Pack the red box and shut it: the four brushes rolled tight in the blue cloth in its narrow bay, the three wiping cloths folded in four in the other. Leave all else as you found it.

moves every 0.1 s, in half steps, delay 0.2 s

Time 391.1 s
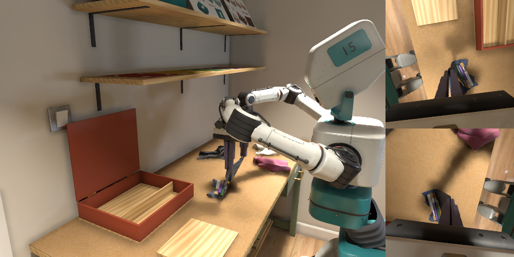C515 R560614556500600500586500450002e623546595 L537614517500600501413499550006e535548441

R530526483 L530526483
R531526484 L531526482e499500490
R530526483 L530526483
R529528485 L527528484
R526532486 L526532486
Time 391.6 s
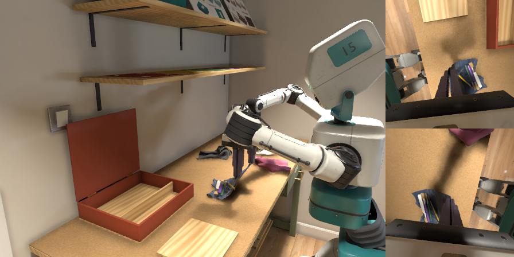C515 R568621551500600500586500450002e626547598 L546621512500600501413500550006e534549438

R523534486 L523534486
R523534486 L523534486
R524534489 L523534486
R524534489e502504504 L523534486
R522534488e501504503 L522536488
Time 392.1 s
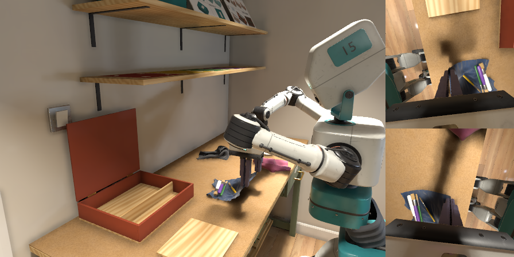C515 R575629547500600500586500450002e626549600 L553629508500600501413500550006e533552436

R522534488e499508502 L522536488e498502506
R520536487500500500500e496510502 L520536487e498504506
R519538488e493512503 L519534488
R519538488e493512503 L518536490
R518536490 L518536490
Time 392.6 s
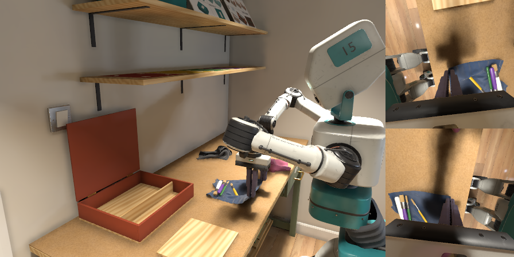C515 R581639543500600500586500450002e626552600 L559639505500600501413500550006e532554436

R514530492 L515530491
R510520495 L509522494
R507510497 L505512496
hold
hold
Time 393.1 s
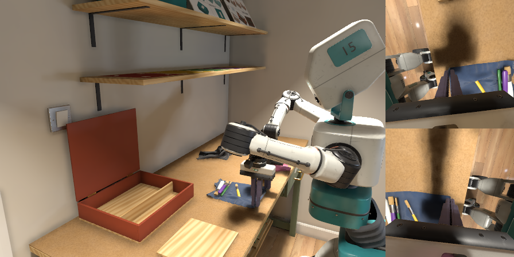C515 R585648541500600500586500450002e623555600 L563648503500600501413500550006e531558438

hold
hold
R500500500500500500512 L500500500499500502509
hold
hold
hold
